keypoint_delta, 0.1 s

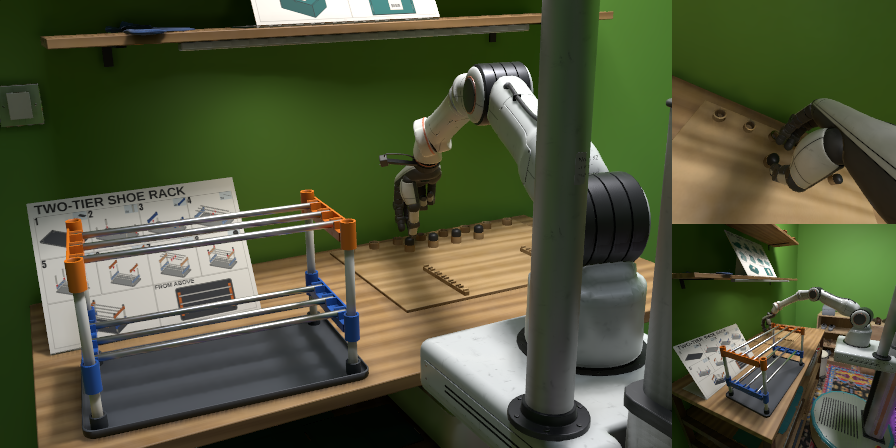R 166 529 1701, 0 100 0, -16 0 99, 37, tips 21 37 176, 34 95 178, 9 96 178, -14 58 94, -31 56 84. Base. Camera 602, -1 29 96, 100 4 0

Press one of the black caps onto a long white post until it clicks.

R501524499499500509503500493t500505500i500494500m500494500r500500499l500500500 B500500500
